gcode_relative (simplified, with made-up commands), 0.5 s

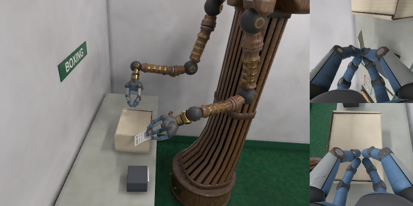R 671 12 1030, 15 69 -71, 59 -63 -50, 12, tips 0 -16 179, 16 0 179, 0 16 179, -16 0 179. L 611 342 1030, 81 -17 -55, -53 -60 -59, 0, tips 0 10 178, 11 -1 176, -2 -10 176, -12 2 181. Base. Camera 811 1290 1827, -19 -83 -52, -98 19 6

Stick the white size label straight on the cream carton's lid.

T1 G91 G1 X0.0 Y0.0 Z0.0 A0.0 B0.0 C0.0 S11.9
T2 G91 G1 X6.3 Y-114.2 Z0.5 A-0.8 B-2.4 C-0.9 S0.0
